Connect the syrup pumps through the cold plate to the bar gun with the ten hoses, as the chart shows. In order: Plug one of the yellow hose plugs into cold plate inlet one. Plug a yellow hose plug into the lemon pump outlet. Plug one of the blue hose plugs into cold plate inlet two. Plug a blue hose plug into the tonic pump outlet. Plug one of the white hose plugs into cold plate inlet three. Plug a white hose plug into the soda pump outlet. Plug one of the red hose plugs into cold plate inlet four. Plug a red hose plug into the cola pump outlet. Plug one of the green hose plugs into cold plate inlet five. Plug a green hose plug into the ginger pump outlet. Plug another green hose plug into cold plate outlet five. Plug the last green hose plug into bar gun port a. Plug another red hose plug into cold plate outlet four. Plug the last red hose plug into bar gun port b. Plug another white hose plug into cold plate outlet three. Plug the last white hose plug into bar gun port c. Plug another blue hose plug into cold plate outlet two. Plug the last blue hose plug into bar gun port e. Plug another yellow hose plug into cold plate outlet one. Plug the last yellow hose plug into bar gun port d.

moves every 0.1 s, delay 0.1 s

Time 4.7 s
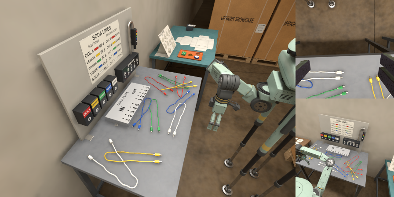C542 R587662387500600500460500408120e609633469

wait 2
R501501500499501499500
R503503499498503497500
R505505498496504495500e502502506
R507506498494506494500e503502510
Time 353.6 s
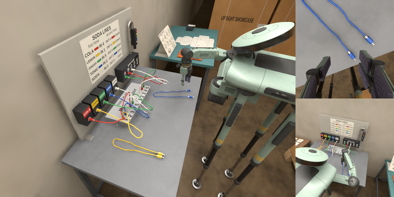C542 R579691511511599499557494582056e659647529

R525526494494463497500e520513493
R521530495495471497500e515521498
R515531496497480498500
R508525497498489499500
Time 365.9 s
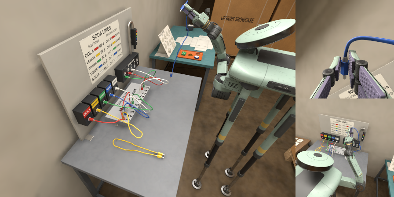C542 R561558523419443511478548585015e657662549

B498486500
hold
hold
hold
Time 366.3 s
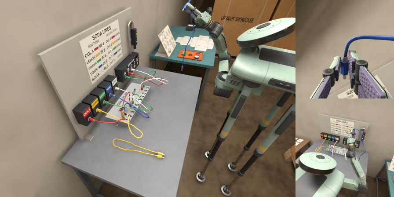C542 R565558527419443511478547585015e662662554

hold
hold
hold
hold
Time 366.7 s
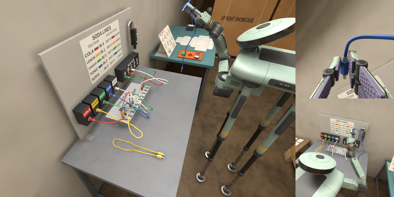C542 R564558526419443511478547585015e661662554

hold
hold
hold
hold
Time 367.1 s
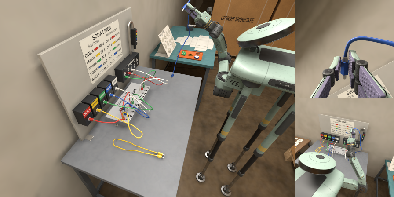C542 R564558526419443511478547585015e661662554

hold
hold
R499505500
R499513499
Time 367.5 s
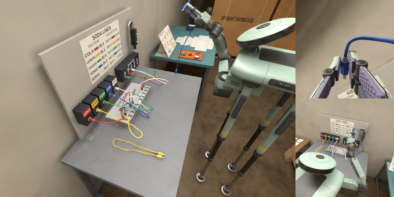C542 R564558526419443511478547585015e661663554

R497525499
R496533499
R497524499
hold
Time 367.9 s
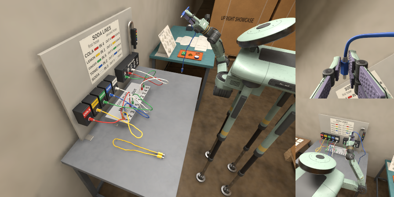C542 R563569526419442511478547585015e661671555

hold
hold
hold
hold
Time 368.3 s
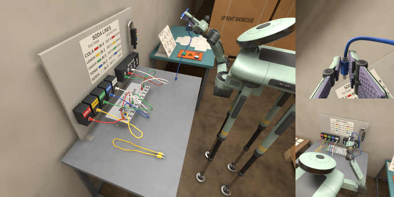C542 R563569526419443511478547585015e661672555

R500500500
hold
R499512500
R496535499
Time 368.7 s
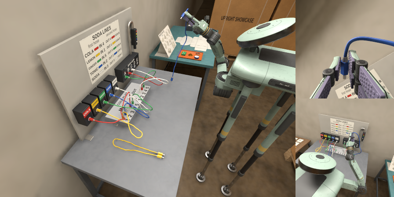C542 R563571526419443511478547585015e661674555

R491554498
R484559497
R477550494
R470534491
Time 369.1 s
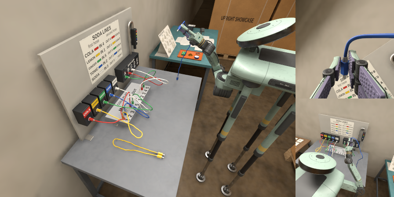C542 R557593525419442511478547585015e654696555

R469517491
R477506494
R485504496500500498500
R491506497501500496500
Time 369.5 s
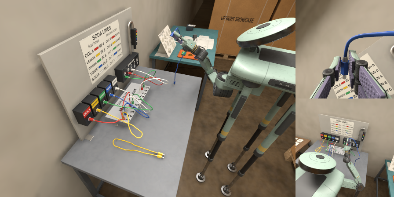C542 R547598522418443511478548585015e643699556

R489513496503500492500
R482522493504500487500
R474532490505501482500
R467541487506501476500
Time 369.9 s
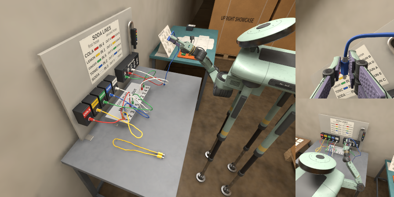C542 R541605520412454509485546587015e647695557

R464547485506502474500e510450504
R464548485506502474500e496452503
R464549485506503476500e486454503
R464549484505504478500
